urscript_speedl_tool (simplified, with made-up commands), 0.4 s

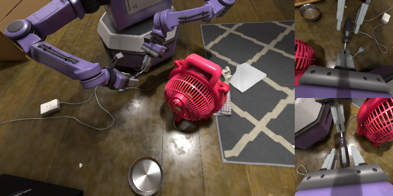R -123 496 390, 46 75 47, 74 -3 -67, 46. L -61 504 456, -46 75 -48, -73 0 69, 4. Camera 720, -9 86 50, 99 10 0

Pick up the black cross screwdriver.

right: speedl(in_tool([0.011, 0.001, 0.020, -0.21, 0.79, -0.43]), a=5)
right: rq_move(131)
left: speedl(in_tool([0.000, 0.000, 0.000, 0.00, 0.00, 0.00]), a=5)
left: rq_move(255)
